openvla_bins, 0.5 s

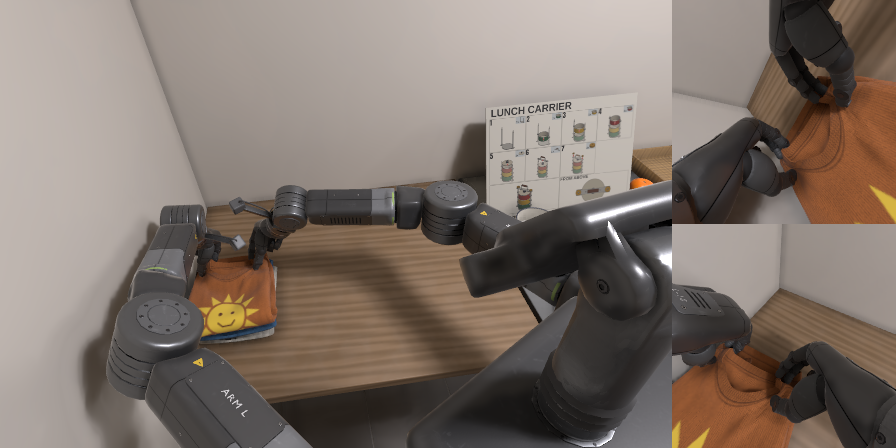R -192 86 926, -32 87 38, -25 -46 85, 25, tips 15 26 125, 24 66 126, 6 65 126, -10 41 66, -22 39 59. L -309 101 918, -26 79 55, -12 54 -83, 21, tips 15 -29 125, 24 -63 126, 6 -66 125, -10 -40 66, -22 -39 60. Base. Camera 764, -4 -72 -69

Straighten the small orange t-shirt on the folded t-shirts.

128 127 129 128 128 128 16 128 134 128 128 121 128 128 121 128 128 128 128 128 128 128 128 126 129 128 128 128 9 128 124 127 128 135 128 128 134 128 128 128 128 128 128 128 128 128 128
